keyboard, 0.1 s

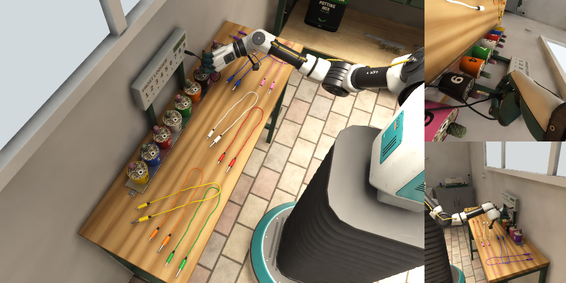R -47 927 890, -83 39 40, -45 -3 -89, 1, tips 17 35 106, 19 57 107, 7 45 62, -10 43 56, -22 42 51. Base. Camera 1064, -1 86 51, 100 1 0

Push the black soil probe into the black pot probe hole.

> f1 x1 thumb -1 -4 4 index -1 4 3 middle 0 1 -1 little 0 0 -1
